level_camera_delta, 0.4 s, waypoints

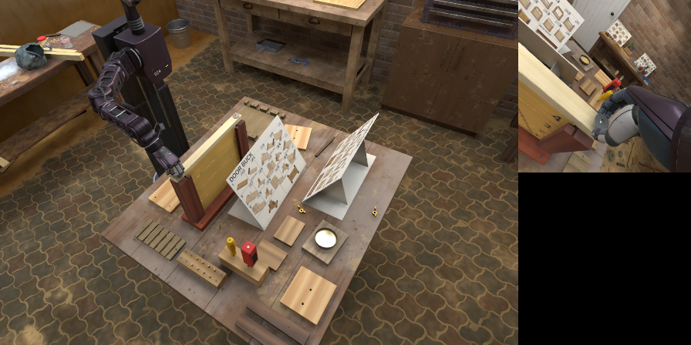R -376 897 769, -2 100 -4, 83 0 -56, 22, tips 13 22 104, 20 57 105, 6 57 105, -8 34 50, -16 31 48. Base. Camera 1232, -6 77 64, 100 8 0

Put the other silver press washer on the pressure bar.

R500502500500500500486t500503499i500498499m500498499r500500500l501500500
